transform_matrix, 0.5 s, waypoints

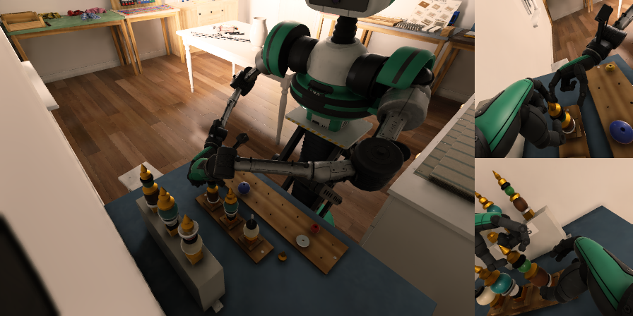R 480 -132 82, 32 88 -34, 94 -35 -1, 57, tips 15 11 125, 24 83 125, 6 82 125, -10 40 66, -21 39 60. L 497 -80 134, -25 -10 -96, -26 97 -3, 21, tips 17 -22 107, 17 -71 108, 6 -44 74, -10 -40 66, -22 -39 59. Base. Camera 797 381 702, -50 -56 -66, -75 66 1
right matrix: 0.125 0.938 0.324 0.480 0.316 -0.348 0.883 -0.132 0.941 -0.008 -0.339 0.082; gripper: 0.057; thumb: 0.015 0.011 0.125; index: 0.024 0.083 0.125; middle: 0.006 0.082 0.125; ring: -0.010 0.040 0.066; little: -0.021 0.039 0.060
left matrix: -0.934 -0.257 -0.250 0.497 -0.239 0.966 -0.100 -0.080 0.267 -0.034 -0.963 0.134; gripper: 0.021; thumb: 0.017 -0.022 0.107; index: 0.017 -0.071 0.108; middle: 0.006 -0.044 0.074; ring: -0.010 -0.040 0.066; little: -0.022 -0.039 0.059
base: 0.000 0.000 0.000

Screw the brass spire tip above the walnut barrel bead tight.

right matrix: 0.124 0.940 0.318 0.479 0.329 -0.342 0.880 -0.133 0.936 -0.004 -0.352 0.082; thumb: 0.015 0.010 0.124; middle: 0.006 0.083 0.125
left matrix: -0.497 -0.860 -0.116 0.495 -0.824 0.510 -0.247 -0.079 0.271 -0.027 -0.962 0.135; index: 0.017 -0.072 0.108; ring: -0.010 -0.040 0.065; little: -0.021 -0.039 0.059
